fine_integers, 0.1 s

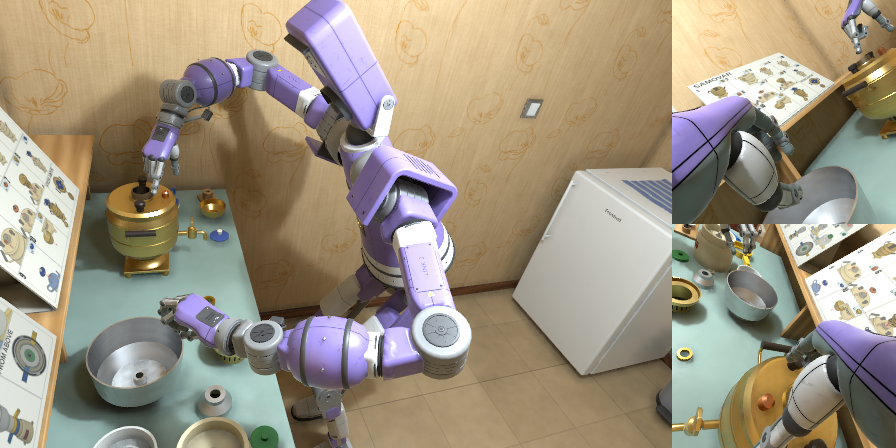R 513 -198 272, 0 0 -100, 53 85 0, 67, tips 15 -9 124, 17 103 125, 6 44 81, -10 40 66. L 509 233 201, 46 -45 -77, -54 54 -64, 34, tips 15 -23 124, 24 -71 125, 6 -71 125, -10 -40 66. Base. Camera 527 893 909, -35 -75 -56, -93 32 16
51307,-19789,27181,8683,30160,-7,6748,1482,-904,12397,1738,10330,12474,591,4359,8105,-993,4044,6562,50919,23258,20131,-10457,25189,-9145,3368,1508,-2256,12405,2412,-7114,12532,613,-7133,12489,-995,-4033,6598,0,0,0

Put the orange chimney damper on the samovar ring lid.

51307,-19791,27169,8684,30161,-8,7100,1477,-1255,12327,1553,10537,12408,586,4249,7564,-993,4032,6515,50919,23259,20123,-10458,25189,-9144,3352,1494,-2260,12405,2413,-7103,12531,657,-7220,12457,-998,-4033,6607,-9,-4,0
